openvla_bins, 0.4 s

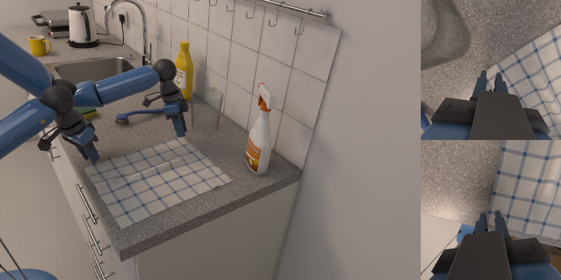R -360 49 980, 10 66 74, 84 34 -42, 21. L -101 -31 1141, 19 84 50, -12 53 -84, 21. Camera 631, 7 -84 -53

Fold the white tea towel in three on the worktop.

127 133 132 128 127 127 56 127 134 132 127 130 130 56
